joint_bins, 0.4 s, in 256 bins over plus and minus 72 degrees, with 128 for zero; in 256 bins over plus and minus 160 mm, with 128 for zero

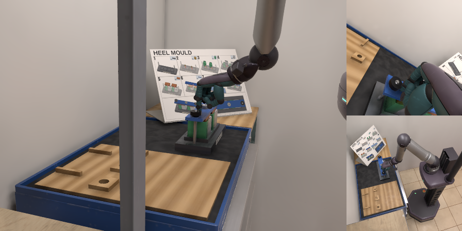R joints 16 47 -20 123 -35 -48 24, 495 -190 124, 26 -4 -97, 95 -14 26, 0, tips 21 44 80, 16 54 126, 6 43 75, -10 40 66, -22 39 60. Torso joints 931. Base. Camera 252 762 357, 32 -91 -25, -94 -34 3

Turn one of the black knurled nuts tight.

121 127 130 131 138 129 124 0 128 128 128 128 124 127 128 128 128 128 128 128 128 128 128 128 128 128 128
